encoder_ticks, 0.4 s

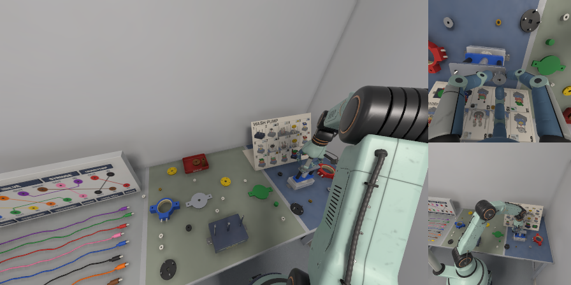R joints 47 28 92 6 56 -116, 353 -388 162, -1 1 -100, 42 91 0, 30, tips 0 -23 146, 20 11 147, -19 11 146. Torso joints 289. Base. Camera 52 183 700, 73 -24 -64, -32 -95 0
2588,2369,3089,2117,2689,731,30,0,-23,146,20,11,147,-19,11,146,289,0,0,2048

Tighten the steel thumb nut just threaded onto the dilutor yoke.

2589,2372,3095,2122,2678,158,30,0,-23,146,20,11,146,-19,11,146,289,0,0,2048
